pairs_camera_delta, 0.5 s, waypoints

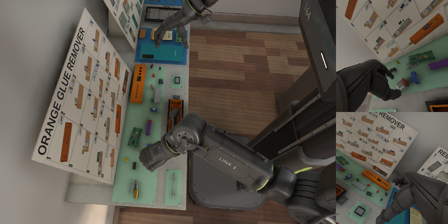R 13 -225 721, -4 63 78, -100 -7 1, 81, tips 13 -10 103, 18 89 104, 3 90 105, -11 90 102, -24 88 86. L -47 142 654, -2 45 89, 94 -29 17, 18, tips 12 -18 105, 13 -61 106, 6 -37 62, -8 -33 56, -18 -33 49. Base. Camera 687, 2 -45 -89

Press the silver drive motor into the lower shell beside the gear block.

R: position x=+0 y=+0 z=+0 rotation rx=+0.0 ry=-0.1 rz=+0.0 thumb thumb_x=+0 thumb_y=+0 thumb_z=+0 index index_x=+0 index_y=+0 index_z=+0 middle middle_x=+0 middle_y=+0 middle_z=+0 ring ring_x=+0 ring_y=+0 ring_z=+0 little little_x=+0 little_y=+0 little_z=+0 | L: position x=-2 y=+3 z=+18 rotation rx=+0.1 ry=+0.0 rz=+0.3 grip=-1 thumb thumb_x=+0 thumb_y=+0 thumb_z=+0 index index_x=-1 index_y=+1 index_z=+0 middle middle_x=-1 middle_y=+0 middle_z=+0 ring ring_x=+0 ring_y=+0 ring_z=+0 little little_x=+0 little_y=+0 little_z=+0 | base forward=+0 left=+0 turn_left=+0.0
